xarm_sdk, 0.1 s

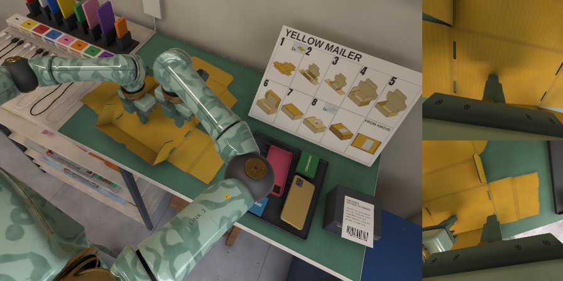R 544 -74 109, 3 -1 -100, -8 -100 1, 0. L 545 70 15, 0 -8 -100, -9 -99 8, 0. Base. Camera 171 -353 747, 49 23 -84, 51 -85 7
right.set_servo_cartesian([543.9, -74.3, 109.0, 179.3, -2.0, -4.5])
right.set_gripper_position(0)
left.set_servo_cartesian([545.0, 69.6, 14.8, 175.6, -0.7, -5.2])
left.set_gripper_position(0)
base.move(0.0, 0.0, 0.0)

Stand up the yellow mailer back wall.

right.set_servo_cartesian([600.9, -78.5, 107.3, 179.4, -8.5, -4.5])
left.set_servo_cartesian([544.0, 70.3, 0.5, 175.7, -0.1, -5.3])
